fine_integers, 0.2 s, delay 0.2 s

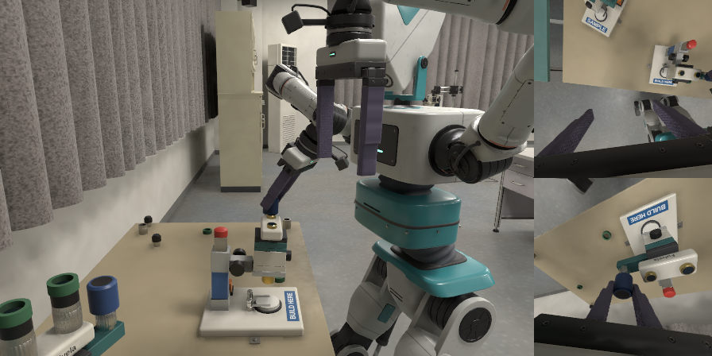R 412 -26 1003, 41 -38 -83, 71 71 3, 38. L 400 330 1179, 0 0 -100, 0 -100 0, 128. Base. Camera 666 843 1284, -26 -94 -24, -96 27 0
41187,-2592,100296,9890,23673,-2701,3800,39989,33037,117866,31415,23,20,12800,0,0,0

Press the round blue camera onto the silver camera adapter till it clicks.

41294,-2535,98981,9900,23741,-2671,0,40046,33042,117828,31415,22,9,12800,24,3,0
